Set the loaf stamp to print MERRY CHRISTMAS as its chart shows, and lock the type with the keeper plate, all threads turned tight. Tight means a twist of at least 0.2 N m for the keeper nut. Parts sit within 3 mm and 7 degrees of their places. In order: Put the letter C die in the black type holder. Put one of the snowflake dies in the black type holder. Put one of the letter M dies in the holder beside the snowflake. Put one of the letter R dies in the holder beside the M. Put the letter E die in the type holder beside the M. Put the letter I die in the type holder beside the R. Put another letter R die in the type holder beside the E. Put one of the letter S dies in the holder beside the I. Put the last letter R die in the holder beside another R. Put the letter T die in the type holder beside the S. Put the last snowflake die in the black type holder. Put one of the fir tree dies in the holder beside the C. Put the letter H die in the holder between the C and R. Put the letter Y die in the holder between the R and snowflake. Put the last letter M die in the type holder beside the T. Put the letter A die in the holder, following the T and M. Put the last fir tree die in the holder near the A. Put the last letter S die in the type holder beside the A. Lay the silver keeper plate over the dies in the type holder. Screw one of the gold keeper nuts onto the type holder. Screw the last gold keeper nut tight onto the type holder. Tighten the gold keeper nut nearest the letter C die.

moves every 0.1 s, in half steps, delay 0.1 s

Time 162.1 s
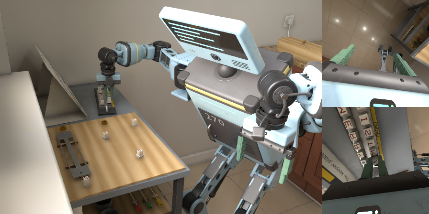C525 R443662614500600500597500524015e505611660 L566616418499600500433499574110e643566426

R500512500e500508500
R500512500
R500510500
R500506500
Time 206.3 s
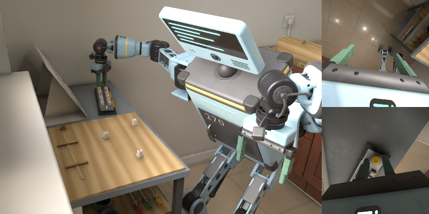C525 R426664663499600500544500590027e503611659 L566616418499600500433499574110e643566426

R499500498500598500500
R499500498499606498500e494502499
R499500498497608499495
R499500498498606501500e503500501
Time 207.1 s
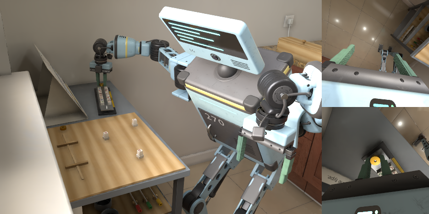C525 R426664663500600500592500461026e503610659 L566616418499600500433500574110e643566426

R502500499498604501500
R502500499497604499500e503500501
R502500499497606499500
R502500496499606498500e497498499
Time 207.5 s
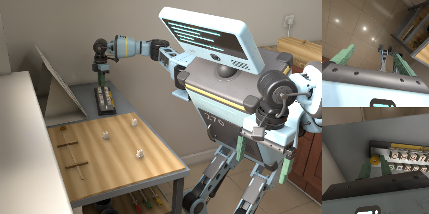C525 R425664663499600500537501407026e503609659 L566616418499600500433500574110e643566426

R502500496499606498500
R502500496496604498500e502498499
R502500496497604499500
R502498496497606499500e500500500
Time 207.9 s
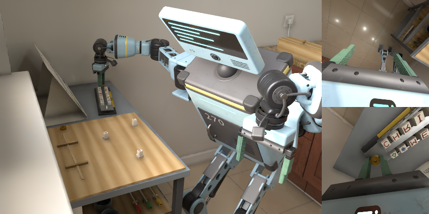C525 R426664664499600501460500408026e503609659 L566616418499600500433500574110e643566426

R502498496497606499500
R500498496497604499500e497500499
R499498498497604499500
R499498498498604501500e500500500
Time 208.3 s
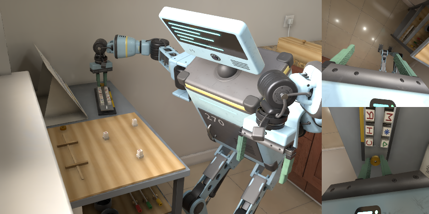C525 R426664663500600501406500465025e503608659 L566616418499600500433499574110e643566426

R501498497498604501500
R501498497498604501500e503496501
R501498497497606499500
R501498497497606499500e500500500
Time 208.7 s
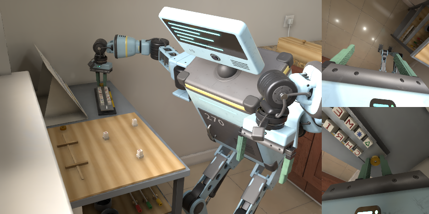C525 R426664663500600501409499541025e503607659 L566616418499600500433500574110e643566426

R501498497498604501500
R501498497498598501500
R501498497497562499500e502498499
hold
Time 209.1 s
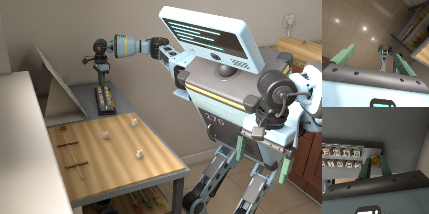C525 R426664663499600501460499592025e503607659 L566616418499600500433500574110e643566426

hold
hold
R500500500500500500500
hold
hold
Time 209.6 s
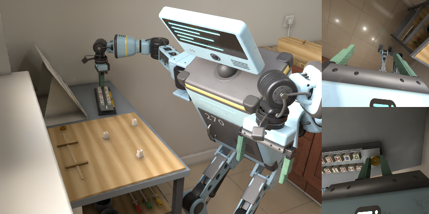C525 R426664663500600501464499593025e503607659 L566616418499600500433499574110e643566426

hold
R502500499500500500510
R501500497500500500509
R501500497500496500500
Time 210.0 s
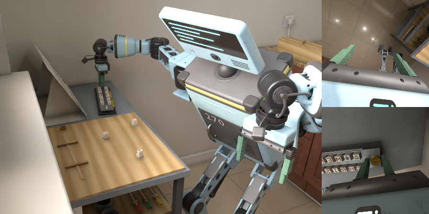C525 R426664663500600500464499593034e503607659 L566616418499600500433499574110e643566426

R500500500500464500500
R500500500500422500500e500504500
R500500500500400500500
R500500500503396501500e498506501
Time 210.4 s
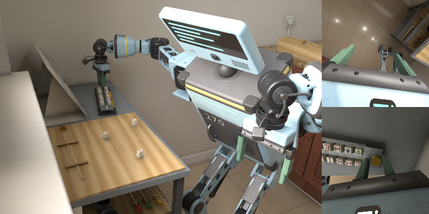C525 R426664663500600500424500566034e503607659 L566616418499600500433499574110e643566426

R500500500503396501500
R500500500503394501500
R500500500500396500500e500506500
R500500500500396500500
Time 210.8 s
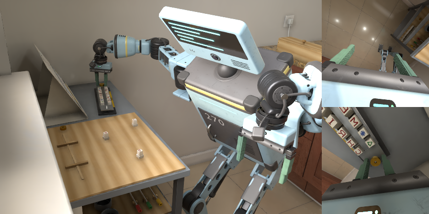C525 R426664663500600500400500493034e503608659 L566616418499600500433499574110e643566426

R500500500501394502500e501508502
R500500500503394501500
R500500500503396501500
R500500500501396502500e498506501
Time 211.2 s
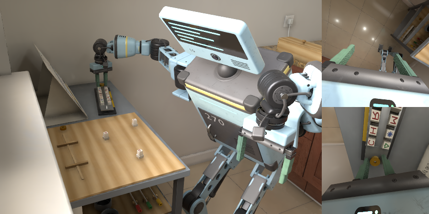C525 R426664663500600501435500424034e503608659 L566616418499600500433499574110e643566426

R500500500500396500500
R500500500502394499500
R500500500503394501500e503504501
R500500500501394502500
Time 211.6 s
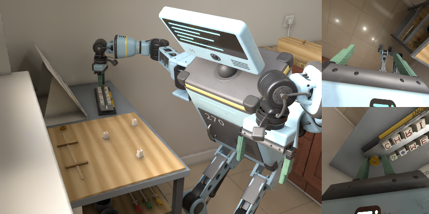C525 R426664663500600501509501400034e503609659 L566616418499600500433499574110e643566426

R501500502500396500500e500504500
R500500500502396499500
R500500500501396502500e498504501
R500500500501396502500
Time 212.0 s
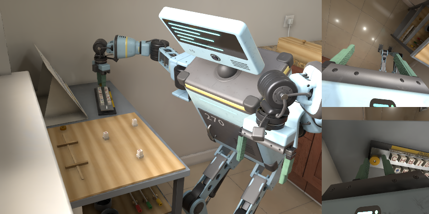C525 R426664663500600500577500437034e503610659 L566616418499600500433499574110e643566426

R500500500503396501500e503504501
R500500500502394499500
R500500500500394500500e500504500
R500500500500396500500
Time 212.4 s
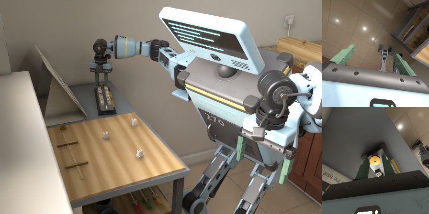C525 R426664663500600500599500511034e503610659 L566616418499600500433499574110e643566426

R500500500503396501500e503504501
R500500500503396501500
R500500500502396499500e497504499
R500500500502400499488
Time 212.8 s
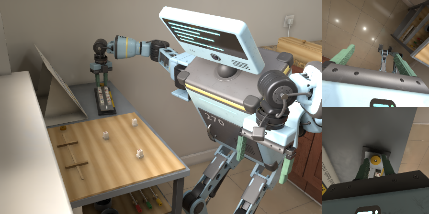C525 R426664663500600500563500578034e503611659 L566616418499600500433499574110e643566426

R500500500500466500500
R500500500498550501500e503500501
R499500498498594501500
R499500498497604499500e500500500
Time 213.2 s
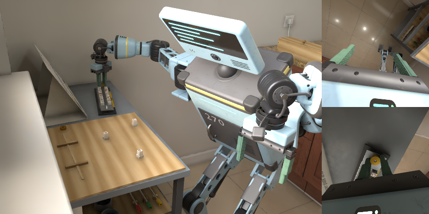C525 R426664663499600500574500567026e503610659 L566616418499600500433499574110e643566426

R499500498497606499495
R499500498497606499500e497500499
R499500498500604500500
R499500498500604500500e500502500
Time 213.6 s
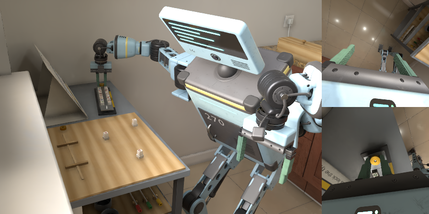C525 R426664663500600501600500494026e503610659 L566616418499600500433499574110e643566426

R499500498498606501500
R501500497497604499500
R502500499497604499500e500498500
R502500499497604499500
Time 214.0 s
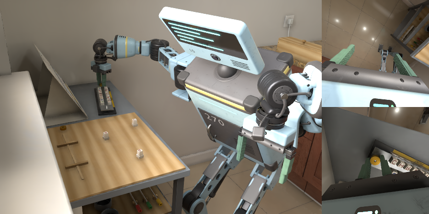C525 R425664663500600500566501425026e503610659 L566616418499600500433500574110e643566426

R502500499497606499500e503502501
R502500499499606498500
R502500496499604498500e500500500
R502500496497604499500
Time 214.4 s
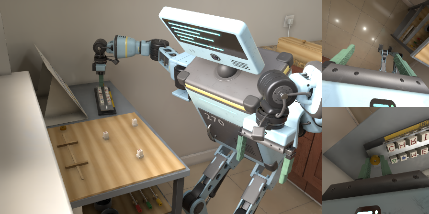C525 R425664663499600501492501400026e503609659 L566616418499600500433500574110e643566426

R502500496497606499500e500500500
R502500496497606499500
R502500496497604499500e500498500
R500500496497604499500
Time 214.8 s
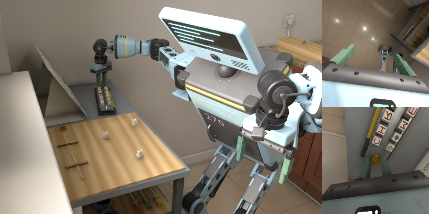C525 R426664663499600501424500436025e503609659 L566616418499600500433499574110e643566426

R500498496497604499500e500500500
R499498498497606499500
R501498497497606499500
R501498497498606501500e503500501
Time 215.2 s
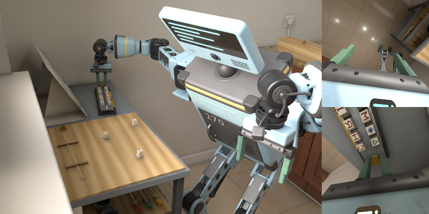C525 R426664663500600500400500509025e503607659 L566616418499600500433500574110e643566426

R501498497498604501500
R501498497497604499500
R501498497497604499500e500500500
R501498497497602499500
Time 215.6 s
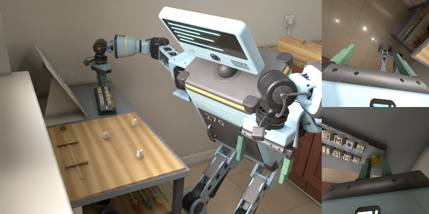C525 R426664663500600501437499577025e503607659 L566616418499600500433500574110e643566426

R501498497497570499500
hold
R501498497500504500500
hold
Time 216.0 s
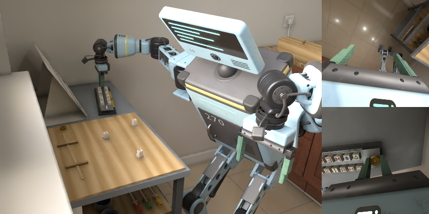C525 R426664663500600501464499593025e503607659 L566616418499600500433500574110e643566426

hold
R500500500500500500500
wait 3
R500500500500500500510
R501500497500500500509
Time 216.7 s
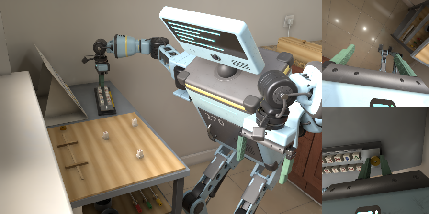C525 R426664663500600501464499593025e503607659 L566616418499600500433499574110e643566426

R501500497500498500500
R502500499500472500500
R500500500500430500500
R500500500500402500500e500506500
